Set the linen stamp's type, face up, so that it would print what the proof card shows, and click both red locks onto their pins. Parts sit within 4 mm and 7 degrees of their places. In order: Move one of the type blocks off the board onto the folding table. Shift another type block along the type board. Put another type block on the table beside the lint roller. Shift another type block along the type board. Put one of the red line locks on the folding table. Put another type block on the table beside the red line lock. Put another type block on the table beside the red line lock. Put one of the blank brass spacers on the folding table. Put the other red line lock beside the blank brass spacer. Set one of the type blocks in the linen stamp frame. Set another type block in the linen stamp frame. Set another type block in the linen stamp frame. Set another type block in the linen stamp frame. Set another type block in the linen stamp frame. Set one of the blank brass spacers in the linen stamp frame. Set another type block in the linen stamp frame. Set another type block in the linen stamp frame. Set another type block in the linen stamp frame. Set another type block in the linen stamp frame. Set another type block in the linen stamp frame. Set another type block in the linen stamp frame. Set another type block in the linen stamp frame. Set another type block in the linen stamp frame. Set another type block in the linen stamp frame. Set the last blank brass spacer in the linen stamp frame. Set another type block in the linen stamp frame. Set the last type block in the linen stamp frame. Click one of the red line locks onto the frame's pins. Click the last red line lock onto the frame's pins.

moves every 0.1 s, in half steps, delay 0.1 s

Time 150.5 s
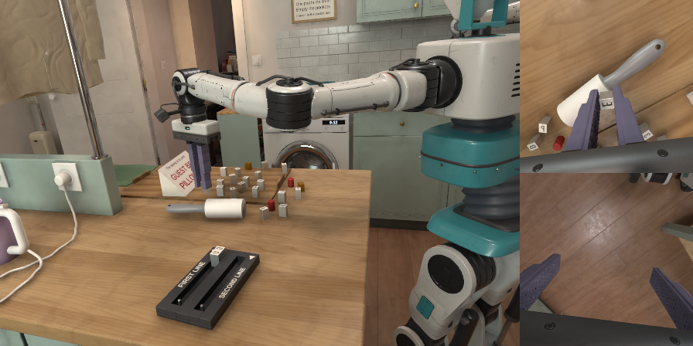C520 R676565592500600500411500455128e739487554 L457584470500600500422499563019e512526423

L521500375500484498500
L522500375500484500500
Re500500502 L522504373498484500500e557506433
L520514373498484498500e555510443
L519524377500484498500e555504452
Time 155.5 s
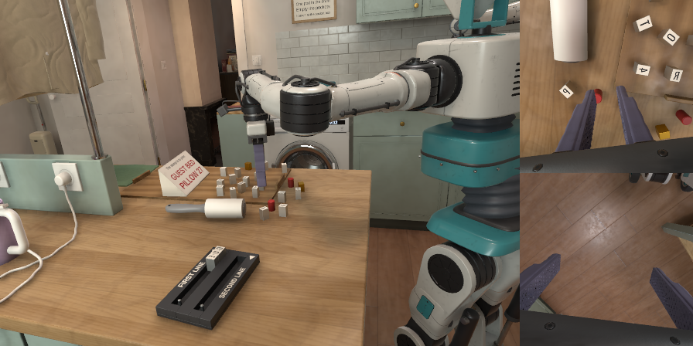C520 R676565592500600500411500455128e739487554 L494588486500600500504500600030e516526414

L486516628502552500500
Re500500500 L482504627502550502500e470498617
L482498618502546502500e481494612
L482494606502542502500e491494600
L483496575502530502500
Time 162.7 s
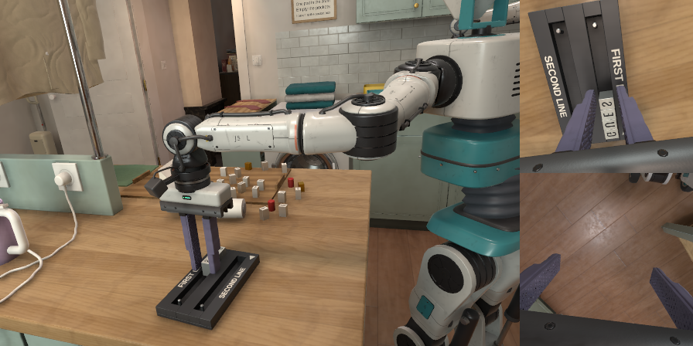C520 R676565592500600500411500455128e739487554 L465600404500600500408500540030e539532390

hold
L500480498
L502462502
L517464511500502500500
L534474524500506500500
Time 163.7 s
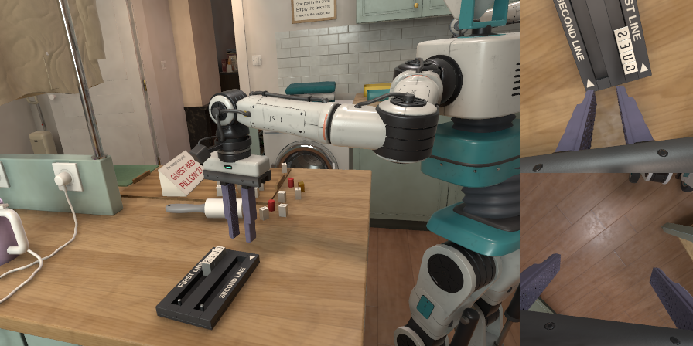C520 R676566592500600500411500455128e739487554 L486592420499600500416499554030e550532384

L581500593502528498500e504504499
L563502595502528498500e483500506
L547500596502526498500e461502517
L527490597502526498500
L506480597502528498500
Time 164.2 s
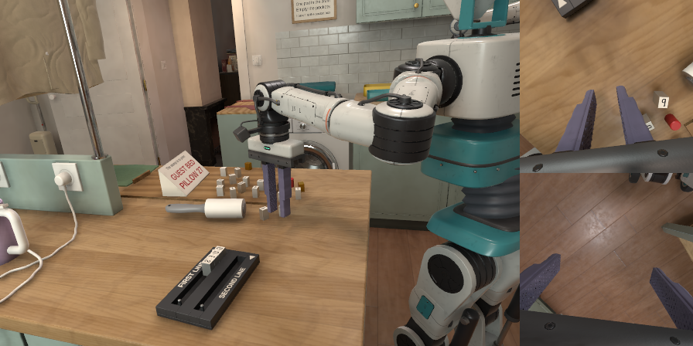C520 R676565592500600500411500455128e739487554 L504592446499600499432500573030e550533384

L486476597502528498500
L467478597502526498500e409492570
L447488599502526500500e411490580
L431496598500526502500e417484589
L417500599500526500500e423484598
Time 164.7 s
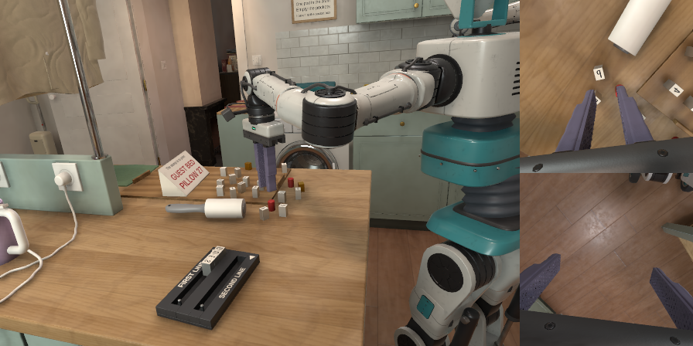C520 R676566592500600500411500455128e739487554 L496587472500600500453500588030e526530401

L406500598502526500500e432484604
L406502589502524502500
L416504575501520504500
L439518552501514504500
L463532528
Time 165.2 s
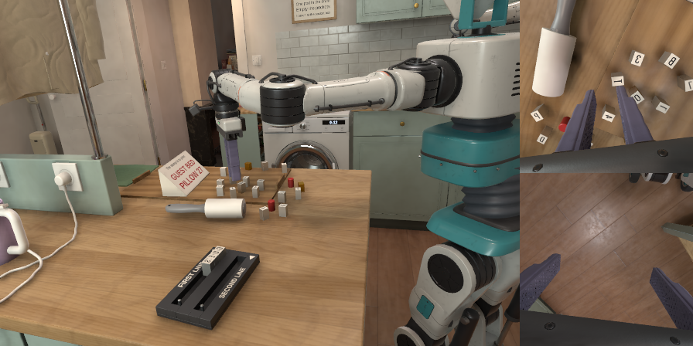C520 R676565593500600500411500455128e739487554 L474587497501600499473501596030e509526429

L482524510500502502500
hold
hold
L500500498
hold
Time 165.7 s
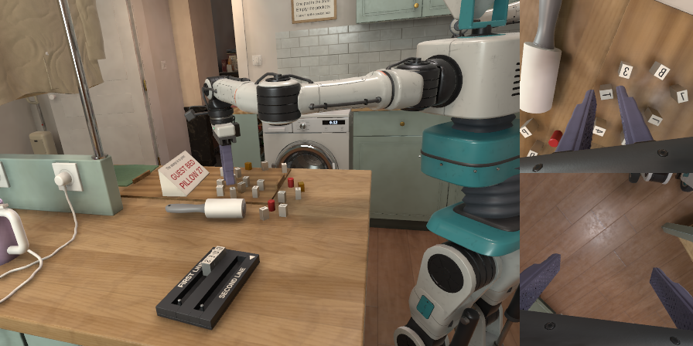C520 R676565592500600500411500455128e739487554 L471591499500600499475501597030e508526434

hold
L500514498
L500530498
L500536498
L500532500
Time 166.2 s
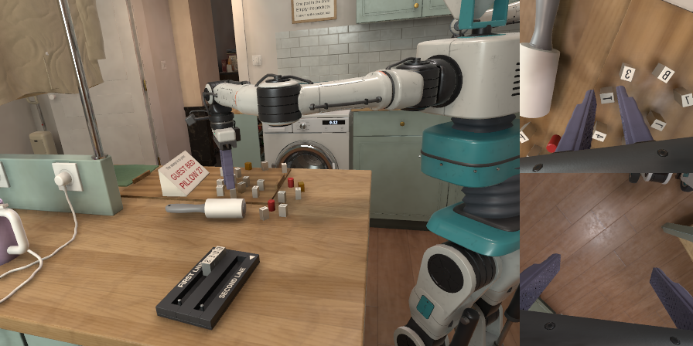C520 R676565592500600500411500455128e739487554 L470596499500600499475501597030e508526434

L500522502
L500512500
hold
L500502500
L500500500502500500470
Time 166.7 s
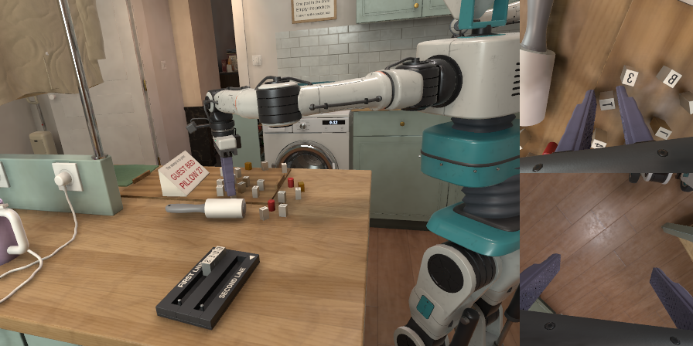C520 R676565592500600500411500455128e739487554 L470600499500600500475501597030e508527434

L500500500
hold
hold
hold
hold
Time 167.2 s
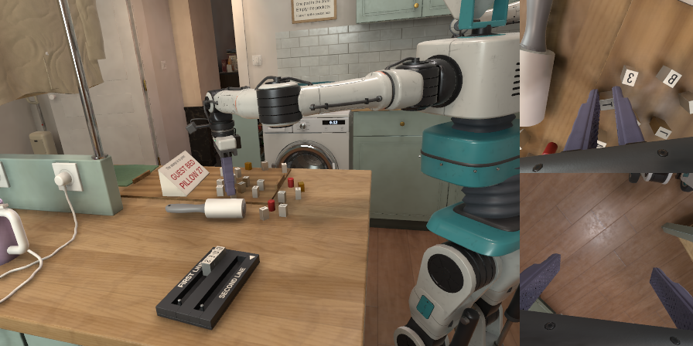C520 R676565592500600500411500455128e739487554 L470600499500600500475500597019e508527434

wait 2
L500478500
L500452500
L499428496500498500500
L499420486498496500500
L498446460498490500500
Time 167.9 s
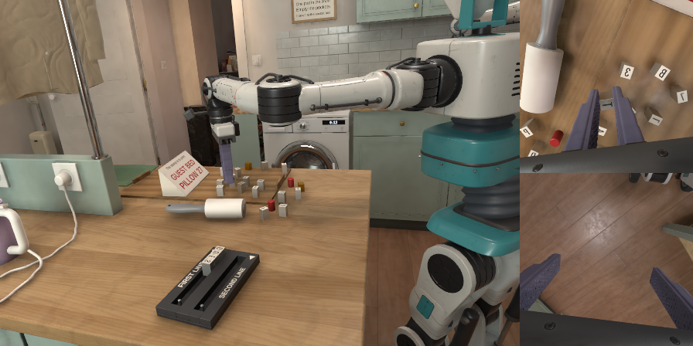C520 R676565592500600500411500455128e739487554 L470588498500600500474500597019e508526433

L497482429500482500500
L493498397500472500500
L492500377500468500500
Re498500500 L493502369500466498500e546516417
L492500367500464498500
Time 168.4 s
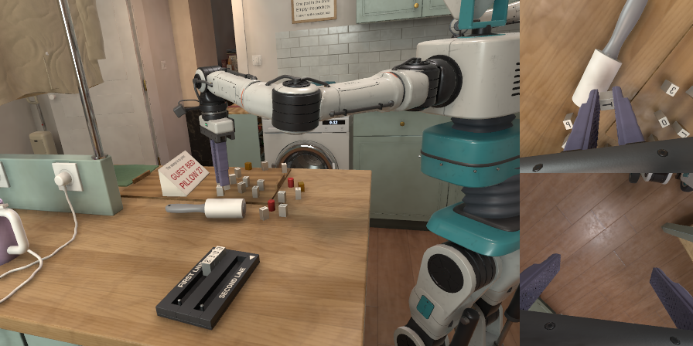C520 R676565592500600500411500455128e739487554 L468584469500600500450499587019e517528413

L492500367500464500500
L492500367498466500500
L492504367498466500500e545512452
L490508367498464500500e544514458
L490518367500464500500
